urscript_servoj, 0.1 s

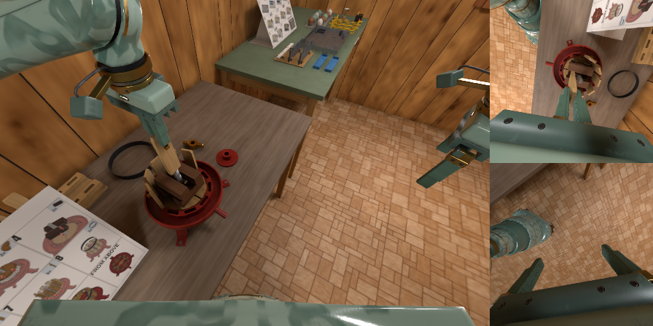R joints 103 80 -88 122 -124 119 138, 365 -371 323, 1 1 -100, 70 -71 0, 110. L joints 97 43 -77 118 143 -128 93, 400 173 349, 1 1 -100, 47 88 1, 9. Torso joints 381. Base. Camera 126 1 629, 60 1 -80, 1 -100 0
servoj([1.7950, 1.3988, -1.5418, 2.1358, -2.1699, 2.0767, 2.4001]) # right
rq_move(0) # right
servoj([1.6888, 0.7586, -1.3450, 2.0537, 2.4914, -2.2349, 1.6162]) # left
rq_move(235) # left
set_torso([0.381])
set_base([0.000, 0.000, 0.0000])

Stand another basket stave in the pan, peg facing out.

servoj([1.7937, 1.3992, -1.5421, 2.1356, -2.1688, 2.0743, 2.4007]) # right
servoj([1.5337, 0.6831, -1.3311, 2.0653, 2.3200, -2.1885, 1.6287]) # left
rq_move(255) # left
set_base([0.000, 0.000, 0.0001])
